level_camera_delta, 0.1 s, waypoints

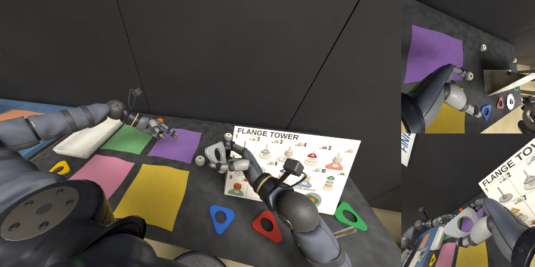R 55 328 267, -92 14 35, 37 11 92, 78, tips 16 -2 125, 23 96 125, 5 86 125, -10 43 56, -22 42 51. L -135 391 419, 78 34 -52, -24 -61 -75, 96, tips 15 12 123, 24 -104 125, 6 -106 126, -10 -40 66, -22 -39 59. Base. Head 30 42. Camera 586, 0 67 74, 100 0 0

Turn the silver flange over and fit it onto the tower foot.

R539484488498500495486t504531499i497478500m502490499r500499500l501500500 L506504521514507505500t500499501i500500500m500500500r500500500l501500499 B500500500 E498500
